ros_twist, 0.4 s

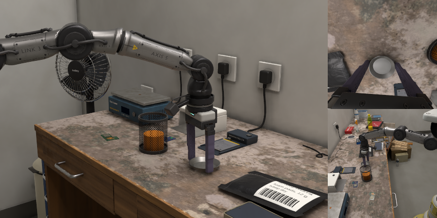R 625 203 18, 3 2 -100, -53 85 0, 77. Camera 646 -822 448, -11 96 -28, 99 11 0

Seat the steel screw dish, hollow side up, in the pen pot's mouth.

twist: {linear: {x: -0.006, y: 0.003, z: 0.108}, angular: {x: 0.00, y: 0.00, z: 0.00}}
gripper: {position: 0.074}
